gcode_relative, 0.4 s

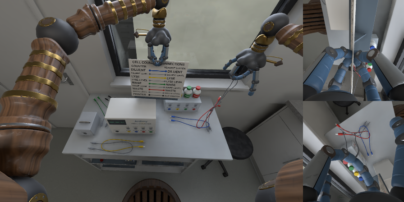R 669 -501 1274, 0 0 -100, -21 98 0, 0, tips 0 -7 163, 115 0 177, 0 9 163, -115 0 177. L 725 -36 1348, -14 1 -99, 72 69 -10, 1, tips 0 8 177, 12 -2 175, 2 -13 176, -9 -2 178. Base. Head 0 50. Camera 117 -4 1742, 64 0 -77, 0 -100 0

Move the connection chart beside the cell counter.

T2 G91 G1 X60.1 Y63.2 Z0.4 A0.0 B0.0 C0.0 S0.0
T2 M100 (thumb) 0.5 -0.6 -1.0
T2 M100 (index) 0.0 1.0 0.0
T2 M100 (middle) -1.1 -0.5 0.5
T2 M100 (ring) 1.0 0.0 -1.0
